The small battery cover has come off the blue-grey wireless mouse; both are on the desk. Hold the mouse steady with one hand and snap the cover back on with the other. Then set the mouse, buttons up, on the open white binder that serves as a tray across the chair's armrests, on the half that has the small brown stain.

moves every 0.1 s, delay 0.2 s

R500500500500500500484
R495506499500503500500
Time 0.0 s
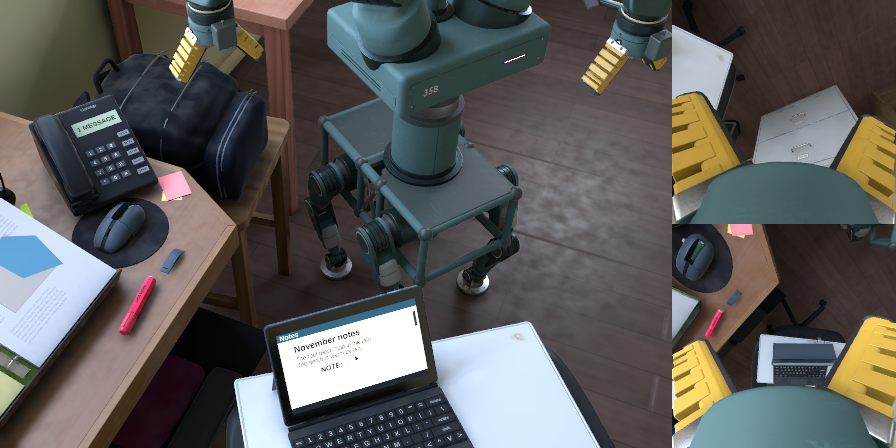C547 R453686511500600500586500550087e494600575 L613686503500600500586500550087e618612583

R488514497500507500500
R479524493500511500500
R471533491500515500500
R466539491500517500500
R466539490500518500500
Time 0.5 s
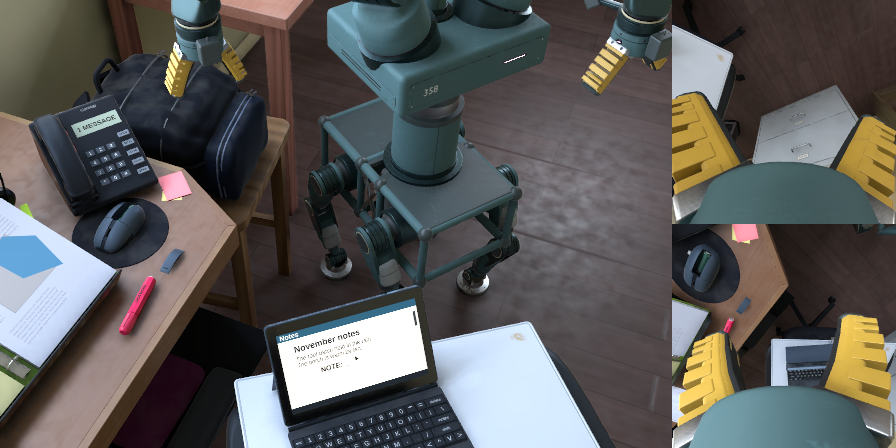C547 R447694509500600500592500539072e491602570 L613686503500600500586500551087e618612583

R465539491500519501500
R466539491500519501500
R465539490499519500500
R466538490499518500500
R466539491500518501500
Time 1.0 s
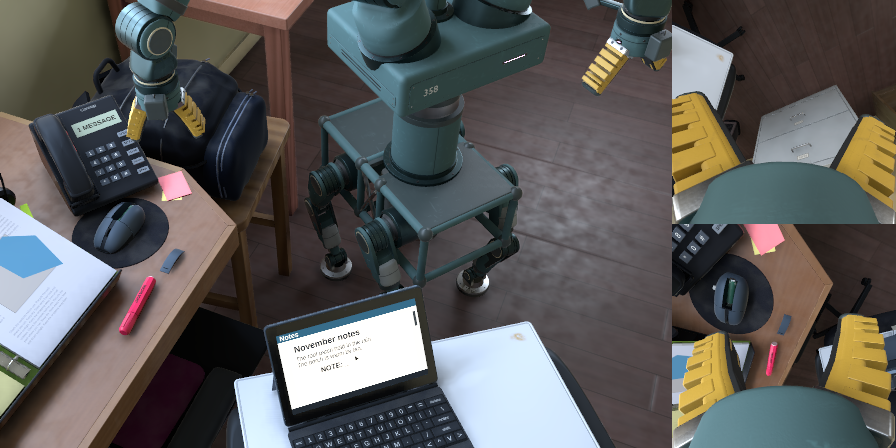C547 R428715504500600501600500505072e478614551 L613686503500600500586500551087e618612583

R466539490500518501500
R468537490500517501500
R469536492500517500500
R476528493499513500500
R483519495499509501500
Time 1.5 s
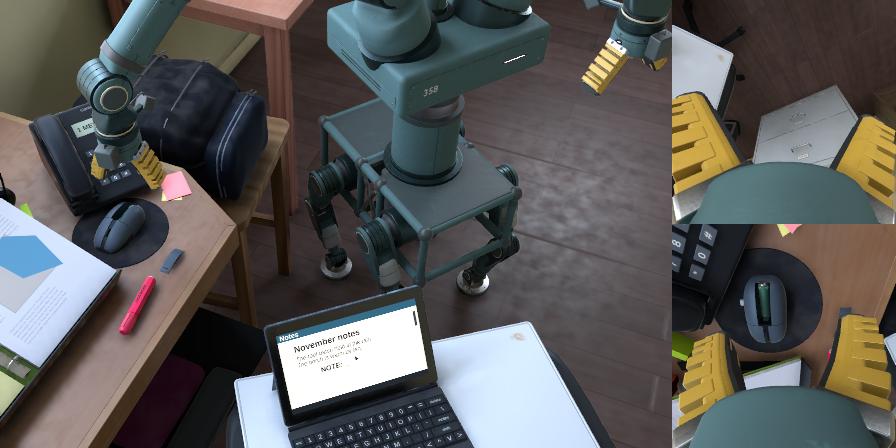C547 R409736498500600501596500471072e465633536 L612686503500600500586500551087e618612583

R491510497499505501500
R496504499
hold
R501499500500500500500
R501500500
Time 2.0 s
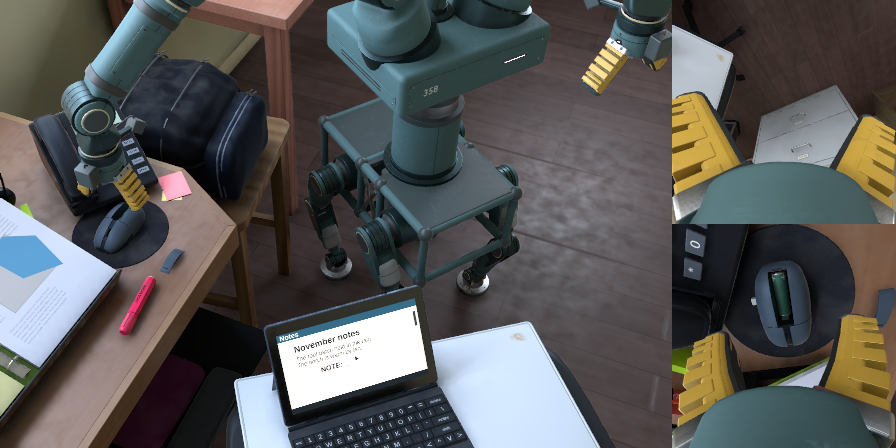C547 R402744497500600500592500460072e460644532 L612686503500600500586500551087e618612583

R500506499
R498515497
R498522495
R497527494
R497525495
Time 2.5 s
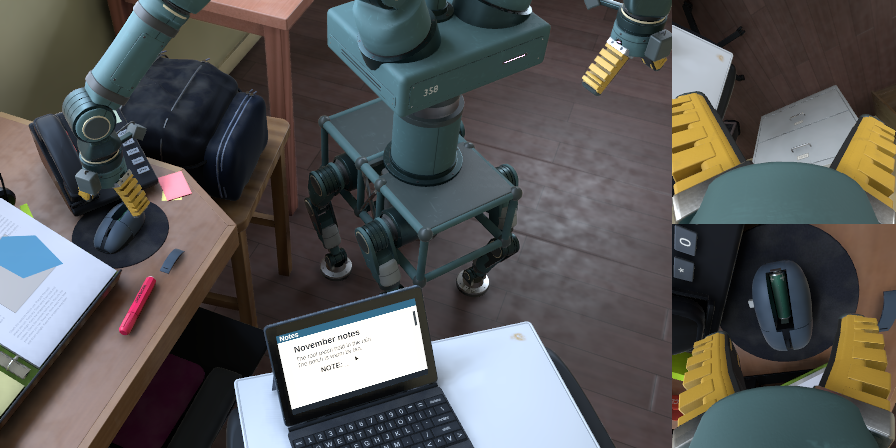C547 R402748496500600500592500460072e459647531 L613686503500600500586500551087e618612583

R498521496
R499516497
R499514497
R499509498
hold
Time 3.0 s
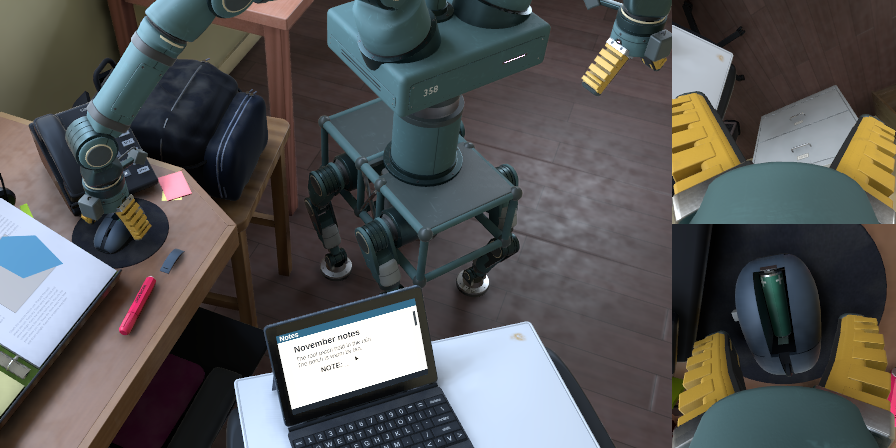C547 R401760494500600500592500460072e456657528 L613686503500600500586500551087e618612583

R500500500
hold
R500500500500500500474
hold
hold
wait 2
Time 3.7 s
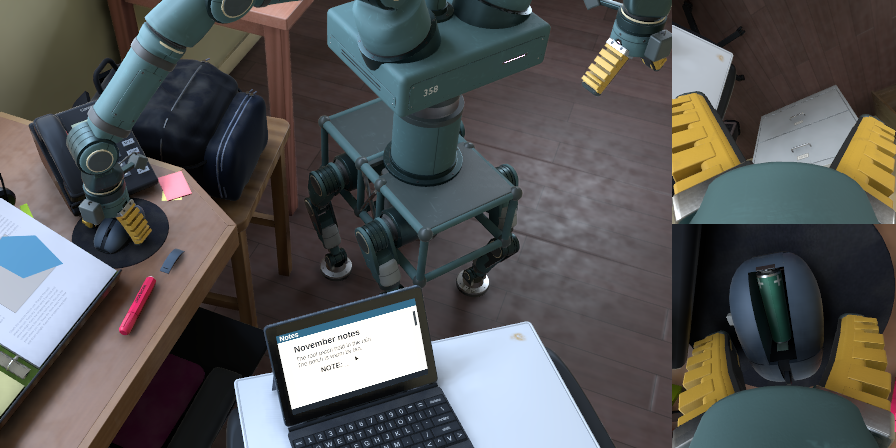C547 R401762493500600500592500460072e456659527 L612686503500600500586500551087e618612583

hold
hold
R502495500500498500500 L494502500500499501500
R507486501500495500500 L486506500501497503500
R519483504500490500500 L475511500502495505500
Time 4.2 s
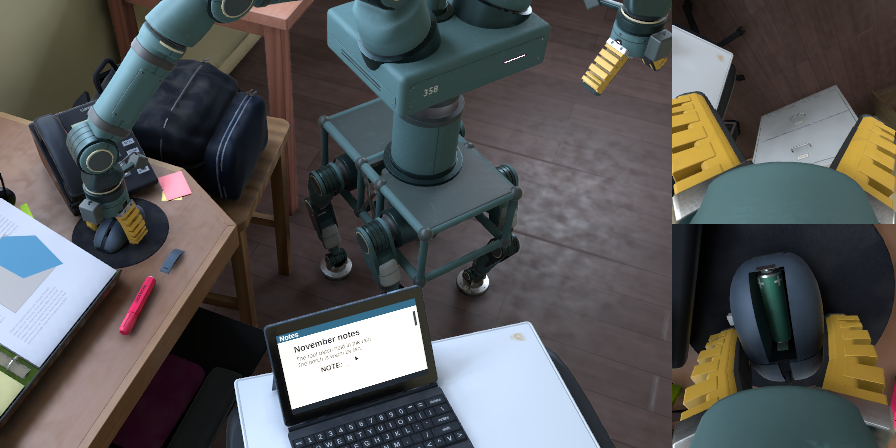C547 R401761493500600500592500460057e456659527 L612686503500600500586500551087e618612583

R532486506500484500500 L467515501503492506500
R541493507501481500500 L461518501503491507500
R544499508501481500500 L458518500503491508500
R546501509500482499500 L457518500503490509500
R546501509500482499500 L457518500503490509500
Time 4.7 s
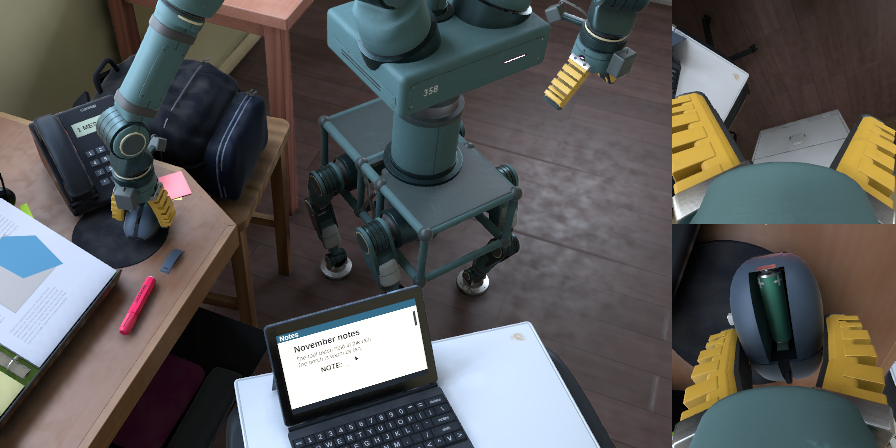C547 R417755496500600500599500486057e461645530 L595693503489599504579506562087e614614579

R544501508500481500500 L456519501503491508500
R539502507500481500500 L457518501503491508500
R532502506501481499500 L457518501503490509500
R522501504501481499500 L457518500503490509500
R512500502500475500500 L457518500503490508500
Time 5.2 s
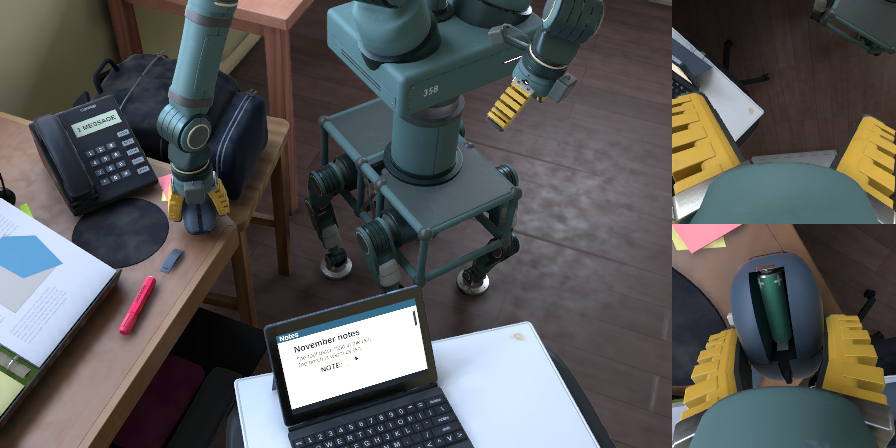C547 R440756500500600500598500522057e468635531 L571703503472596507564513575087e608618573

R504500501500466500500 L458518500503491508500
R500500501500460500500 L457518501503491509500
R500499500500458500500 L458518501503490509500
R500499500500457500500 L457519501503490508500
R500500500500458500500 L458518500503491508500
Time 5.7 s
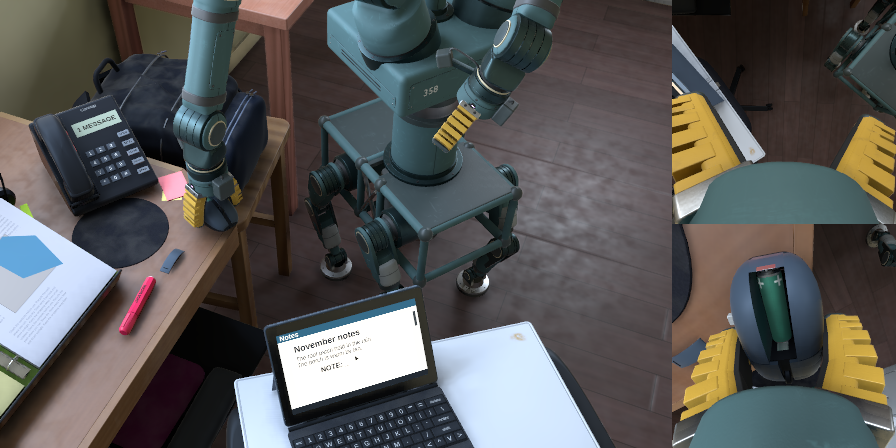C547 R444757501500600500567500574057e468633534 L547714504456590506547517587087e601624566

R500500500500458500500 L458518500503490509500
R500500500500457499500 L457518500502490509500
R500504500500464499500 L460516500502491508500
R499511500500474500500 L465514500502492507500
R500514500500484500500 L473512499502494505500
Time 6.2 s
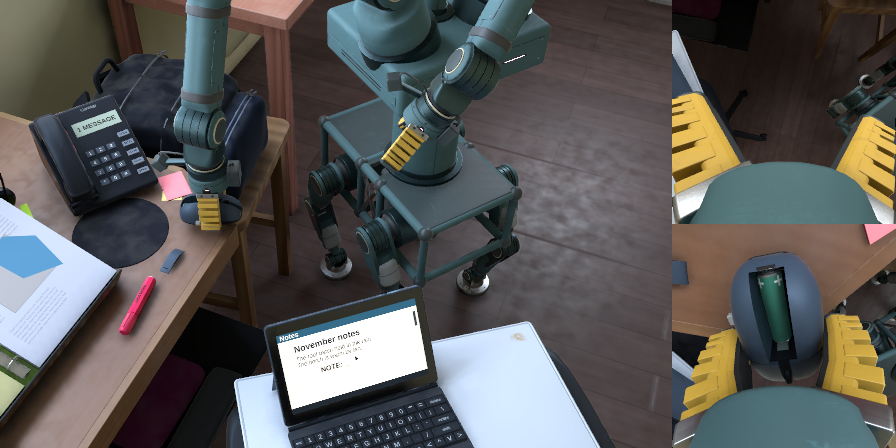C547 R444757501500600500493500600057e463634538 L524724504442582502527517595087e594633558

R501512500 L482508499501496504500
R501508500 L489504501
L496501500500499501500
hold
hold
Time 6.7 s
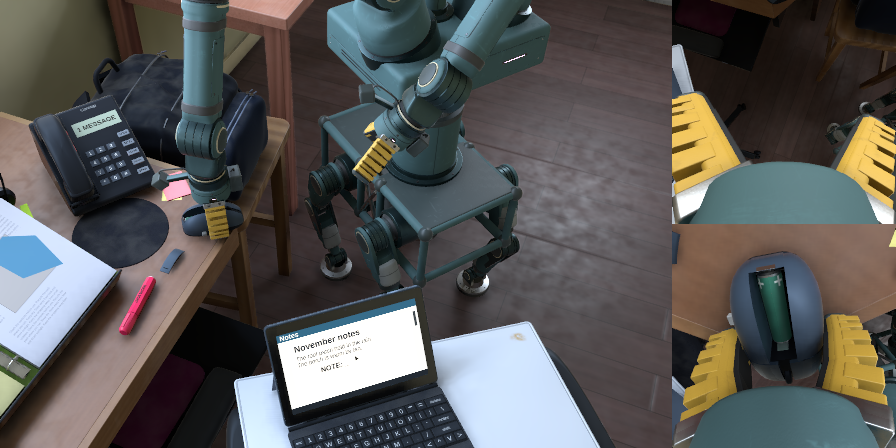C547 R445762501500600500474500597057e460639537 L512728504437577499518516597087e589639554

R499500500500500501513 L501500500500500500484
hold
R500501500500500500500 L500500500
hold
R500500500
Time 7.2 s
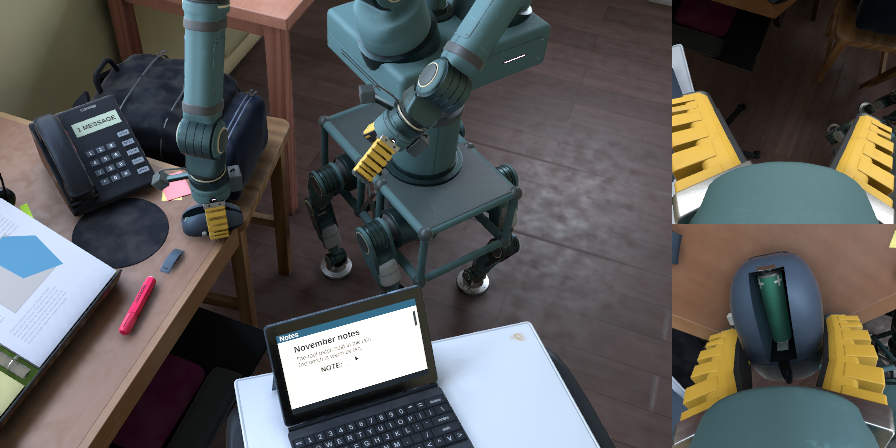C547 R444762501500600500474500597058e460639537 L513728504436577499518516597077e589639554

hold
hold
R500493500 L497502500500499501500
R500483500 L492504500501498502500
R497474495500505500500 L486506501501497502500
R492469488500513500500 L480508501501496503500
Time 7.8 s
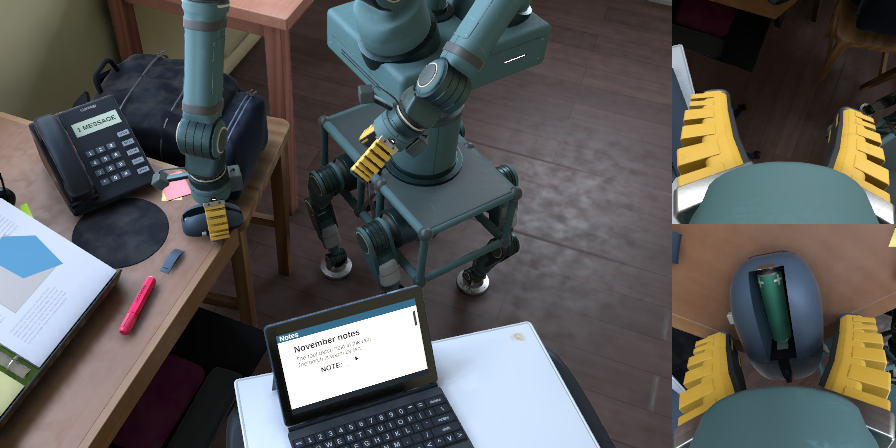C547 R444761501500600500474500597071e460638538 L512729504436577499517516597072e589640554

R483477477500518500500 L474511500502494505500
R476490465500519500500 L471513500502493506500
R474500461500520500500 L469513500502493506500
R475502463500519500500 L469513500502493506500
R480500472500519500500 L470512500502493506500
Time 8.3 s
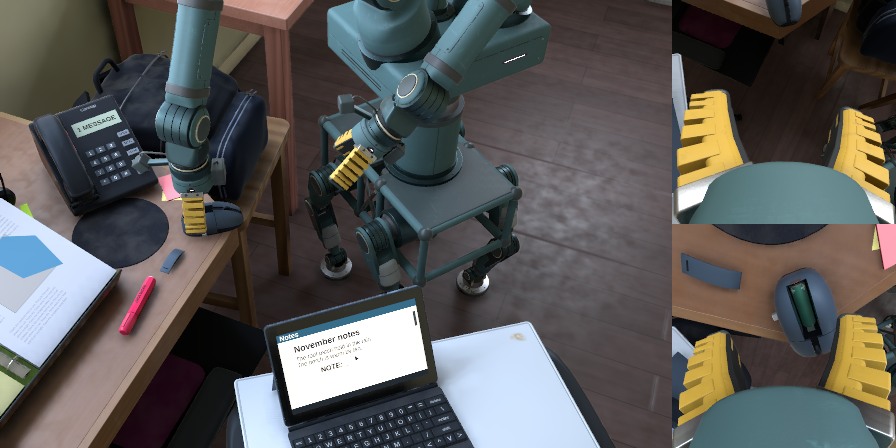C547 R438749491500600500498500600071e462635538 L500734505431572495507513599072e585647550

R486500480500519500500 L470513501502493506500
R492501489500525500500 L470513500502493506500
R497500496500535501500 L471513500502493506500
R499499499500541501500 L471513500502494506500
R500500500500542500500 L471513500502494506500
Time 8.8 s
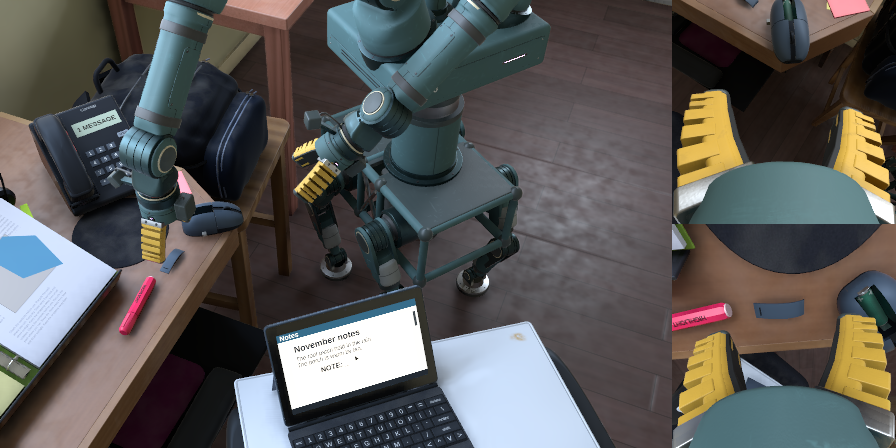C547 R428750478500600500538499593071e461644531 L483741505424565489493509599072e578660546

R500501500500543500500 L471512500502493506500
R500500500500543500500 L473511501502493506500
R501500500500543500500 L477510501502495505500
R500500500500543501500 L481508500501496504500
R500500500500542500500 L485506500500496503500
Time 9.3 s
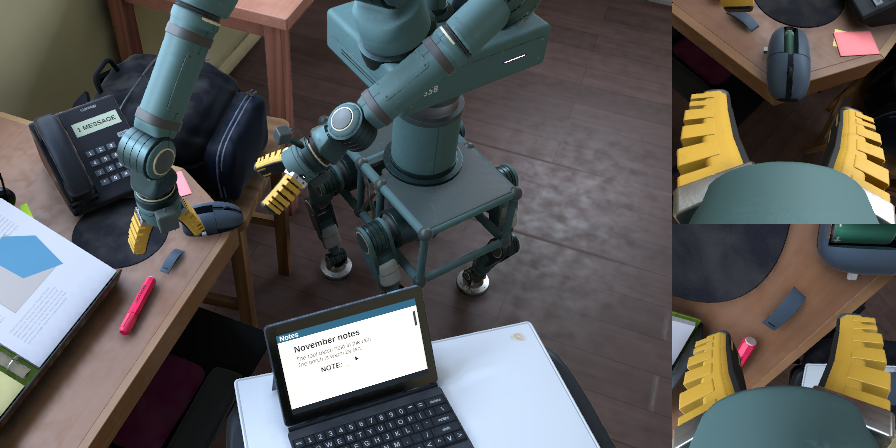C547 R428750477500600500593500536071e465644527 L467748505420557482480503598072e571675545

R500500500500542500500 L490504500500497502500
R500500501500531500500 L495502500501499501500
R500500500500515500500 L498501500
hold
hold
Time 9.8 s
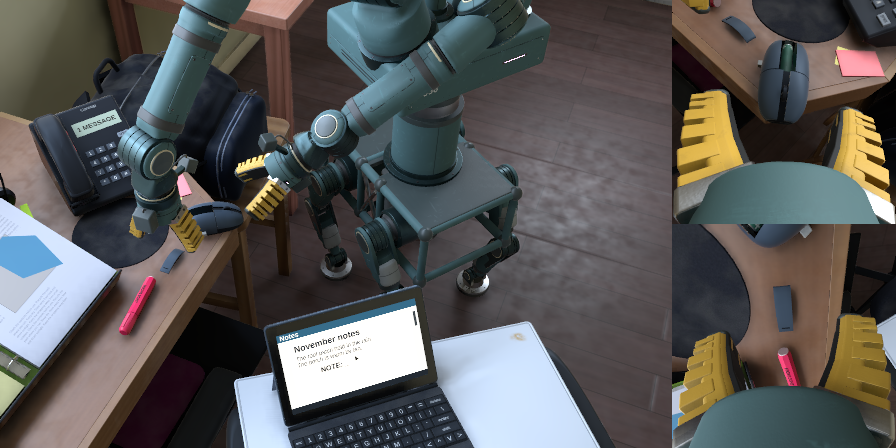C547 R428750477500600500593500463071e470644523 L460751505418553478474500597072e567683545

R501501500500499500460 L499500500
R500508500500500500460 L493503498
R500516500500500500460 L485508497
R499521500 L478513494
R500522500500500500471 L475514493
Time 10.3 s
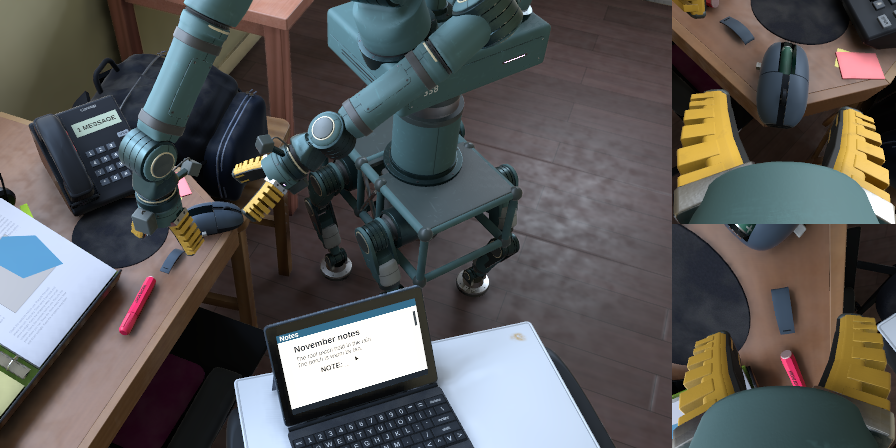C547 R428752477500600500592500460067e470645523 L458752505418553478474500597072e565684546

R500516501500501500500 L479513495
R500511500 L484511496
R500509500 L488509496
R500508500 L491507497
R500504500 L495504498
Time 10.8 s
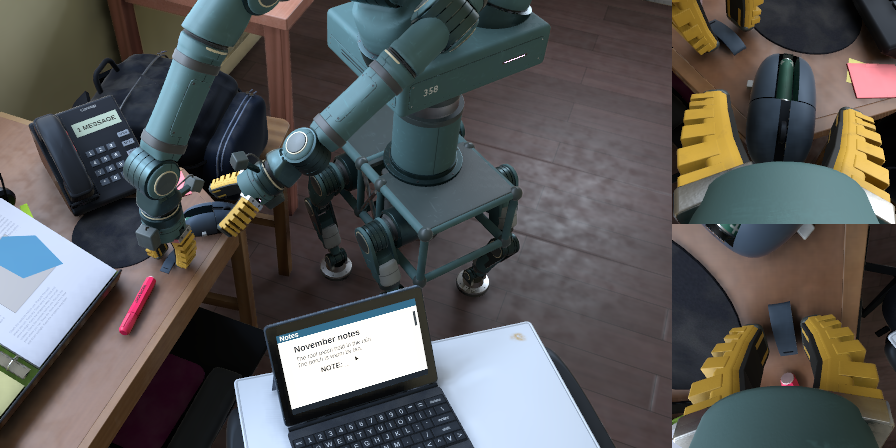C547 R428761477500600500591500459030e468651520 L447759502418553479474500597072e549692554

hold
L500500500
hold
hold
R500502500500500500490 L500500500500500500475
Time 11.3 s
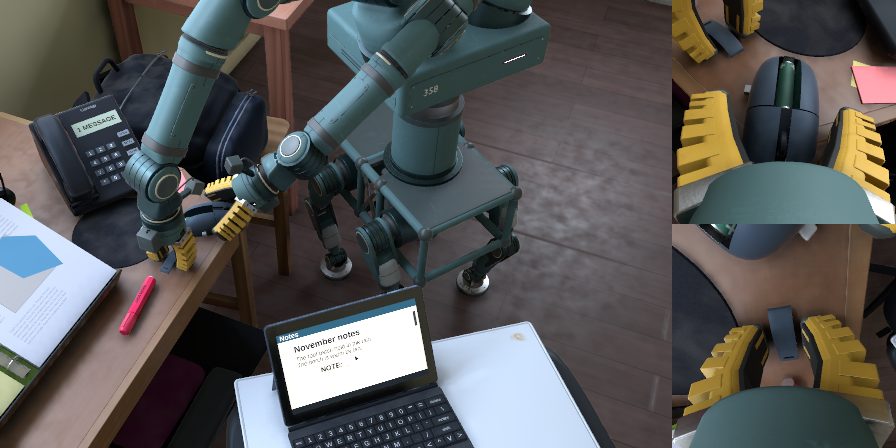C547 R428762478500600500591500459031e467652520 L445761501418553478474500597072e545696557

R500502500500500500490
R500502500500500500490
R500502500500500500490
R500502500500500500490
hold
hold
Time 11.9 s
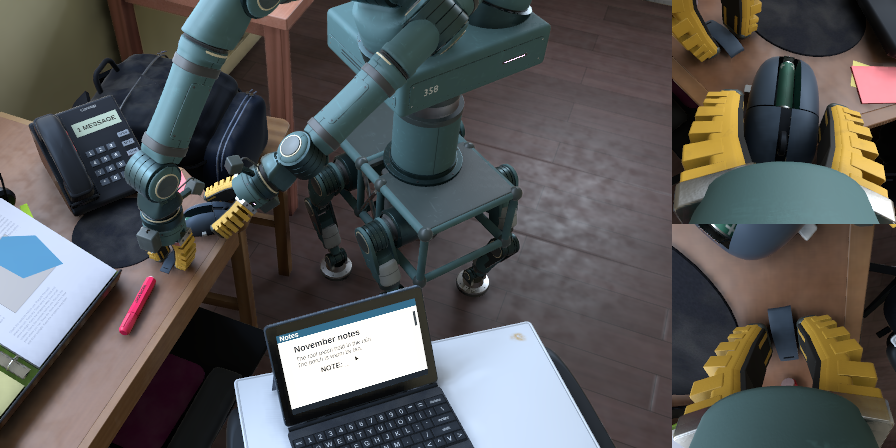C547 R428762478500600500591500459024e467652520 L445760501418553478474500597056e545695557

R500502500500500500494
R500500500 L499500499500500500490
R500494501500497500500
R501486502500493500500 L500500500
R501478503500488500500
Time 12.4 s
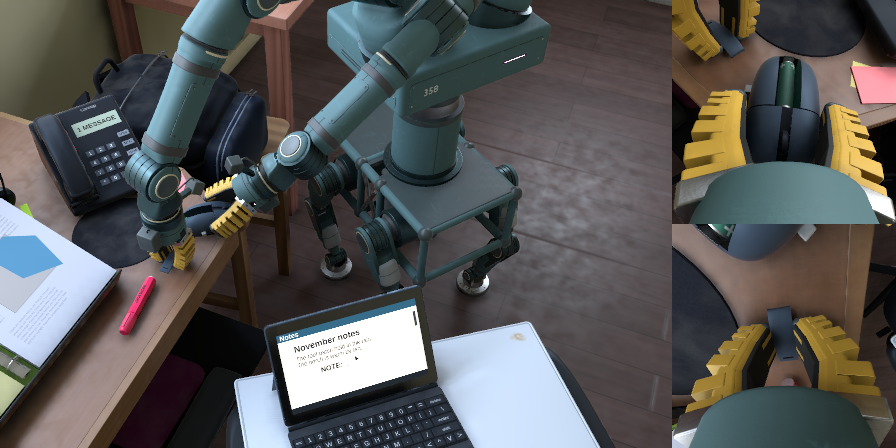C547 R428762478500600500591500459017e467652520 L445760501418553478474500597056e545696557

R502476504501483500500
R501481504501481500500
R501486503500479500500
R500493501500469499500
R500498500500459500500
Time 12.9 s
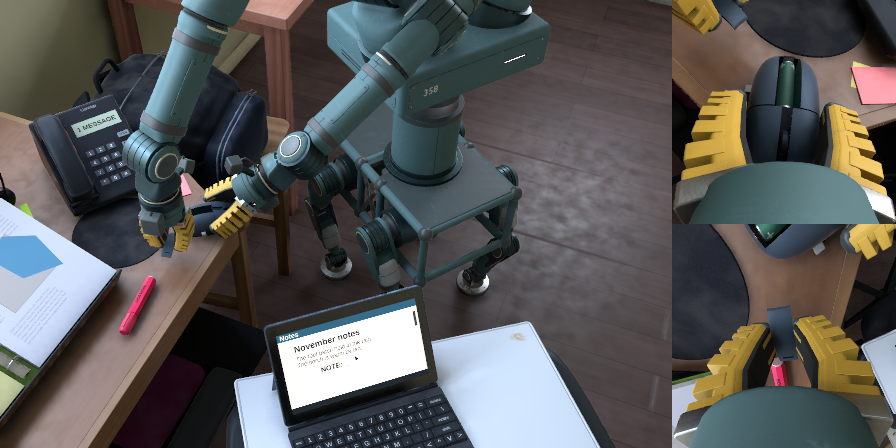C547 R428752479500600500599500483017e468644524 L445760501418553478474500597056e545696557

R500501500500455500500
R500500500500453500500
R500500500500454500500
R500500500500453500500
R500500500500452500500
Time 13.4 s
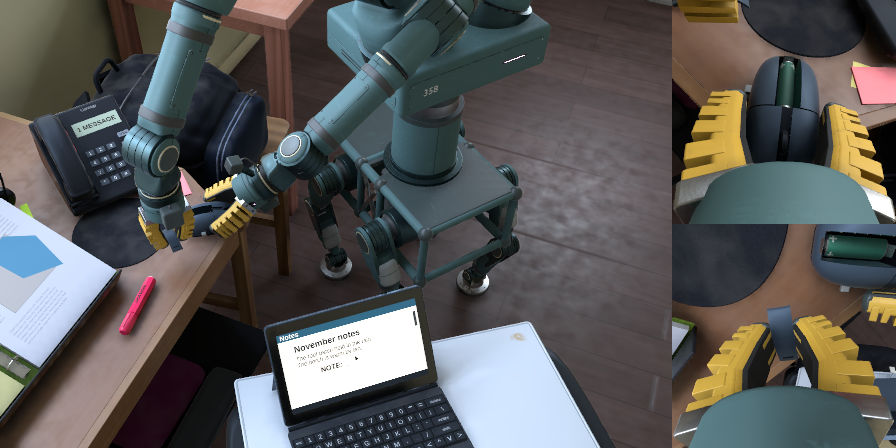C547 R429751480500600500583500555017e464643529 L445760501418553478474500597056e545696557

R500500501500455499500
R502499508499465496500
R504499516499477493500
R508498526499482492500
R510497533499483492500
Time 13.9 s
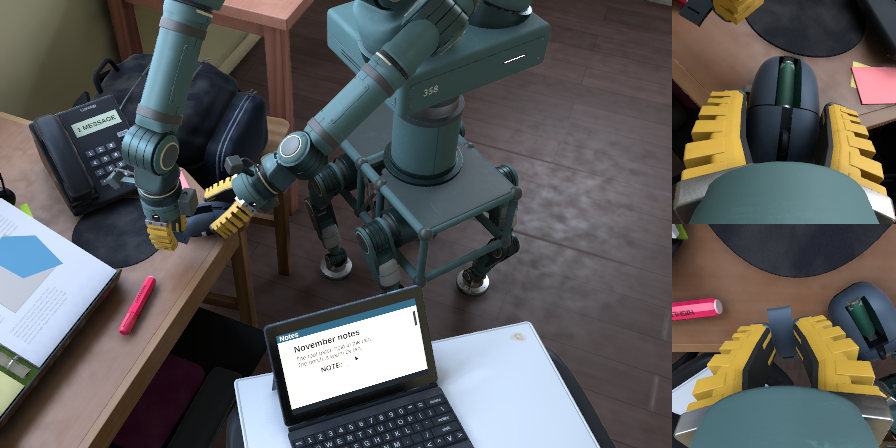C547 R429750481502600500517500599017e459643534 L445760501418553478474500597056e545696557

R510498533500483491500
R509499528501483491500
R509504518502486493500
R508506508502491496500
R505505503501495498500
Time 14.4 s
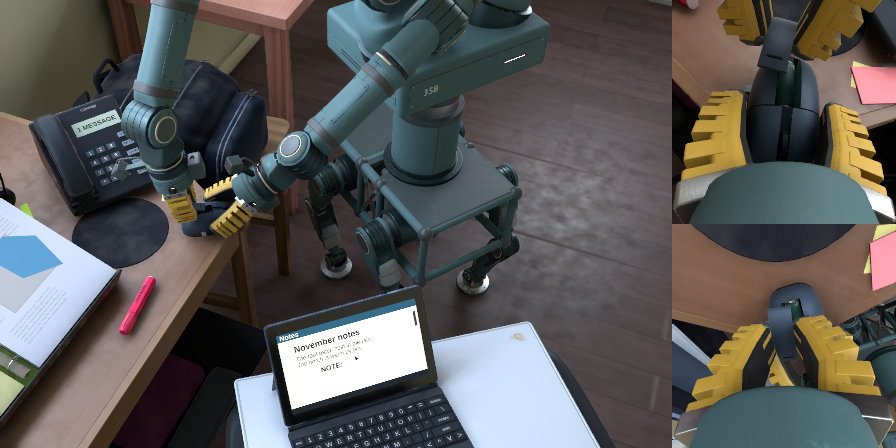C547 R434749497517599502483501598017e454639545 L445760501418553478474500597056e545696557

hold
hold
hold
R499503499
R498506500
R499505500500499500500
